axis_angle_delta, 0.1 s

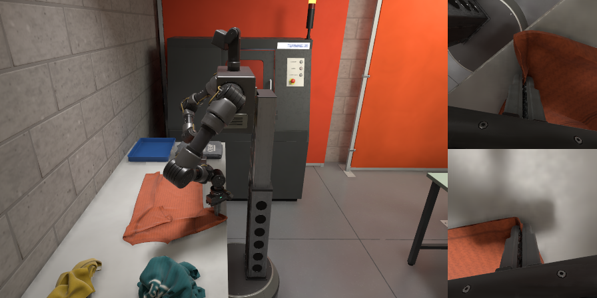R 258 -231 14, 0 0 -100, -100 -6 0, 3. L 126 202 14, 0 0 -100, 78 63 -1, 3. Base. Camera 109 1522 934, -1 -92 -39, -100 1 1

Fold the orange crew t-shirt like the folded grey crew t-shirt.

right position: 0.1 0.0 0.0; rotation: -0.79 0.61 0.11 0.1; gripper: 0.0
left position: 0.2 0.1 0.2; rotation: 0.00 0.01 -1.00 0.5; gripper: 0.0
base: 0.0 0.0 0.0
